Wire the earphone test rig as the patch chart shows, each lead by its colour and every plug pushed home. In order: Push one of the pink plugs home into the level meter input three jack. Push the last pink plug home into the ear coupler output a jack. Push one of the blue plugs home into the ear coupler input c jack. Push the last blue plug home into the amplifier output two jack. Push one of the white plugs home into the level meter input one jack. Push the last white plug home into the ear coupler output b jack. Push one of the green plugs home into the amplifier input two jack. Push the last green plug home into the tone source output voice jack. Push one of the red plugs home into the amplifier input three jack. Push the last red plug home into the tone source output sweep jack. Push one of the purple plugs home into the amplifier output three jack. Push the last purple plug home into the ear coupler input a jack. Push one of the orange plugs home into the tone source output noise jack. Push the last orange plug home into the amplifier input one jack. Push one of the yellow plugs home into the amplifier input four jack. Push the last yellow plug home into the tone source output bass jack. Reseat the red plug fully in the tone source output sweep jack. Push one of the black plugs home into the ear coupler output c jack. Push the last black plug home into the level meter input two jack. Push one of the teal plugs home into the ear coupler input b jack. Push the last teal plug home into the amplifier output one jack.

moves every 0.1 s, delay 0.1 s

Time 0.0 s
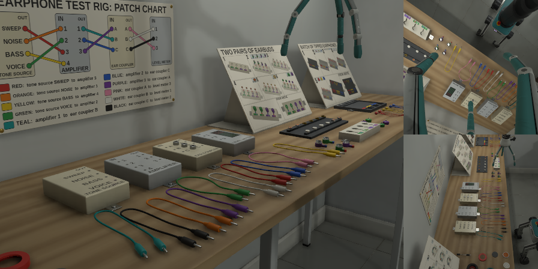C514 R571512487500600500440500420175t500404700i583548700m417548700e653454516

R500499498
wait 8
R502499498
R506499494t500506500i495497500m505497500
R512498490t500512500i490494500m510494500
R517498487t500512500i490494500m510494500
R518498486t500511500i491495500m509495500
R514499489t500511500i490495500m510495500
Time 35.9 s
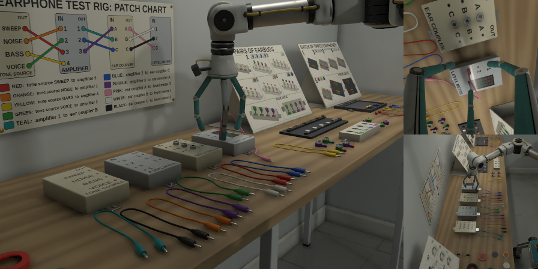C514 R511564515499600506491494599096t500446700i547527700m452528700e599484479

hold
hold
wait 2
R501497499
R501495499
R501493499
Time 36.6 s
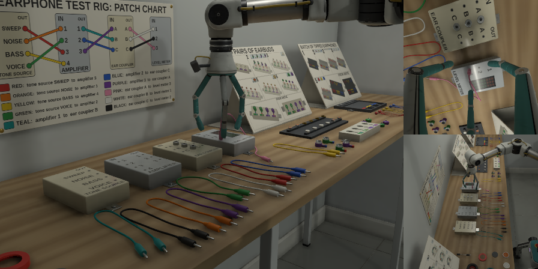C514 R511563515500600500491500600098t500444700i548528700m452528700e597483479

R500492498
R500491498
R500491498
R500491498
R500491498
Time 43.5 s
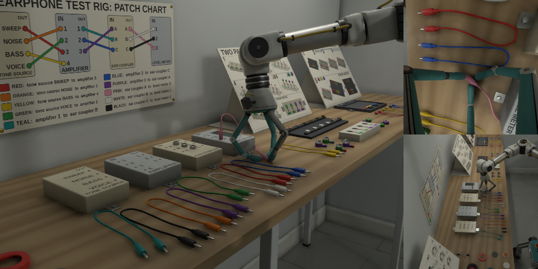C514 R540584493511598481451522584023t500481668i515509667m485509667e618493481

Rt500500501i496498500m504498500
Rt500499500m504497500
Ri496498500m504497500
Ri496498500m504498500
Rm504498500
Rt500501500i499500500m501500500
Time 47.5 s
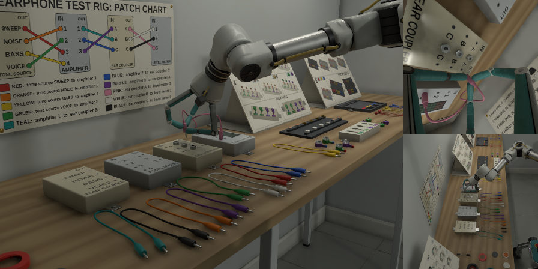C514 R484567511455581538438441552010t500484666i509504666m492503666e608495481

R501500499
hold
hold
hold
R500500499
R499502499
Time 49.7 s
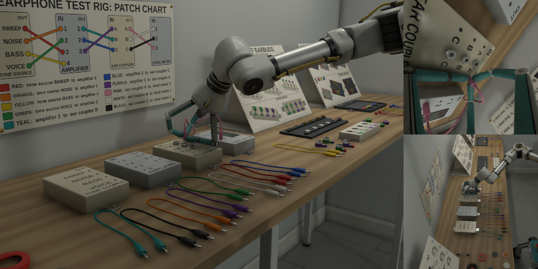C514 R484572511454580539439440551007t500487664i508505665m493504665e608498481

hold
hold
hold
R500498499
hold
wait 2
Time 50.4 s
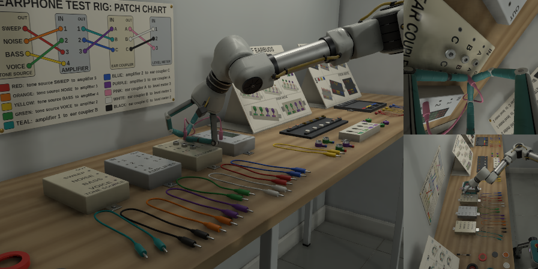C514 R484572511454580539439440552008t500486665i508505665m493503665e608498481

hold
R500501498t500507496i489494494m511495495
R500504498t500503499i496498498m503499499
R500505497t500498502i505503501m495504502
Rt500496503i508504502m492505503
R500504498t500495503i508504502m492505502
Rt500494503i504502501m493504501
Rt500493503
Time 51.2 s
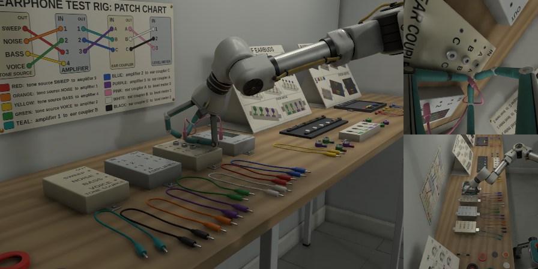C514 R484573511454580539439440551019t500486665i515509667m486508667e608499481

Rt500492504
Rt500492504m499501501
R500502498t500492505m500500501
R500501498t500491505
R500500498t500491505m501499500
R501500498499500498500t500491505m501499500
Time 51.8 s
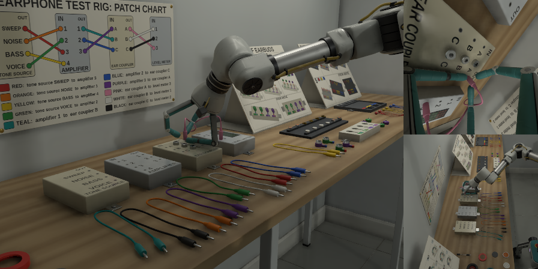C514 R484572511454580539439440551024t500484666i516509668m482511668e608498481

R502498498497500496500t500491504m502499499
R502496497493500492500
R504493497490500488500
R503492496488500486500
R503491495489500487500t500498501
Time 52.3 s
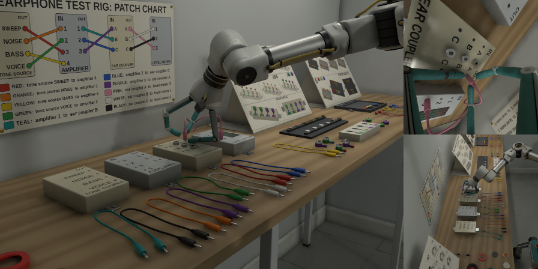C514 R485572511460585534435447555027t500478669i516509668m484509667e605496481

R502492495492500490500t500503499
R501494496495500494500t500506497
R501496497t500506497
hold
hold
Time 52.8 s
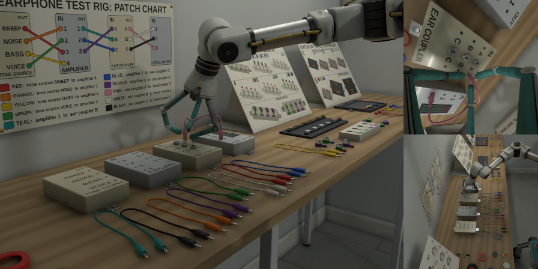C514 R486570509471593524429462560024t500481668i516509668m484509667e598491480

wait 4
R501499499
hold
hold
Rt500504500i496498500m503498500
Rt500505500m504498500
Rt500505500i496498500m504498500
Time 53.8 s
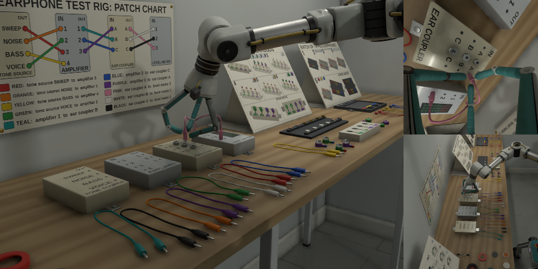C514 R487570509471593524429463560020t500484667i514508668m486508667e599491480

Rt500505500i496498500m504498500
Rt500505500i496497500m504497500
Ri496497500m504497500
Rt500503499i496498498m504498498
Rt500507495i489495494m510495494
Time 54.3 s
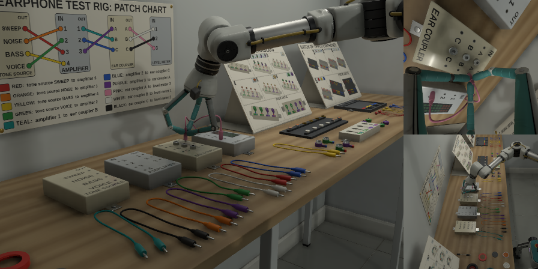C514 R487570509471593524429462560007t500491667i510505668m490505668e599491480

hold
Rt500504498i492496496m508496496
Rt500504498i491496495m509496496
Rt500505498i490495495m510495495
Rt500505497i490495494
hold
Ri490495495
R501501498m509496495
R501502498t500504498e499499500
R501505498
R501508498
R501511498
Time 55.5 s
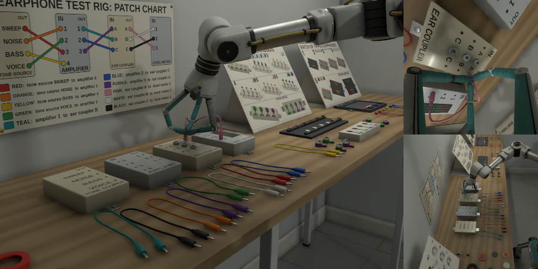C514 R487570509471593524429462560005t500494665i509505667m491505667e599491480

R501513498
R501514499
R501514499t500505498i489494494m511494495
Ri488493493m512493494
Rt500504499i487493493
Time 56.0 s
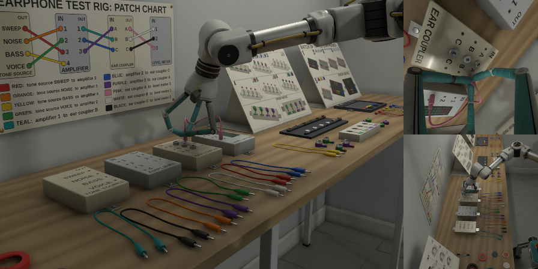C514 R486572509471592524429462560004t500497662i510505667m490506666e598492480

hold
hold
R502503499t500502501i489494495m511493495
R502502499t500493512i500500511m500500511
R501500499t500468529i519511524m481511525
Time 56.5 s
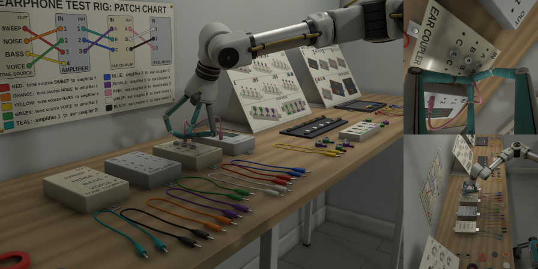C514 R487573509471593524429462560004t500497663i510505668m490506667e598492480

R501498499t500455531i536522529m463522529
R501494499t500451525i537522520m463521520
R502500498t500449517i520512508m471517509
R503502497499500498500t500450510i505503501m483510503
R504502496498500496500t500450506m490506501
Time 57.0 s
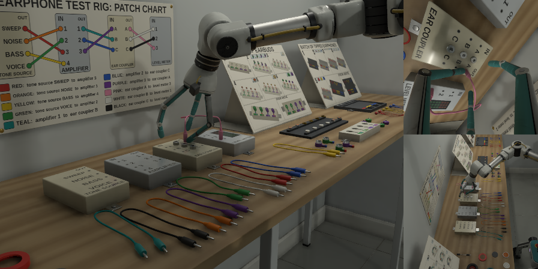C514 R486566510470592525429461559086t500473696i549528700m444532701e598490480

R503502498494500492500t500452502m497502500
R502502500490500487500t500455500m501500499
R500501501486500483500m504498499
R499500501485500481500m505498499e446491483
R498497500486500483500m505498499
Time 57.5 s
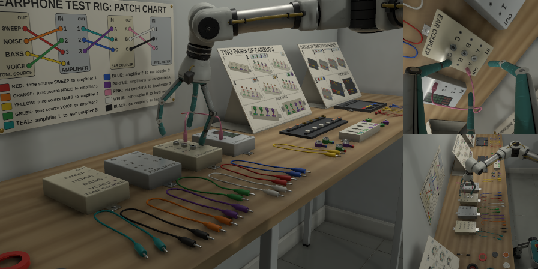C514 R487565509484598514425479563111t500434699i548528700m444532701e590487478

R497492499488500486500t500497500m505498499
R498489497491500490500t500514501m504498499
Rt500519501m503498499
Rt500515501m502499500
R500498498t500507501
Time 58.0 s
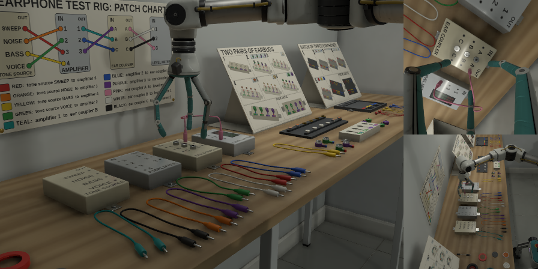C514 R487563509500600499423500564101t500441699i548528700m451528699e572485471

hold
Rt500501500
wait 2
R501497498
R501495498
R501492499
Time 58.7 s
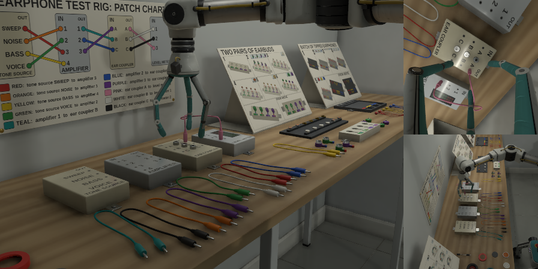C514 R487563509500600500423500564098t500444700i548528700m452528699e572485471

R500491499
R500491499
R500491498
R501491498
R501491498
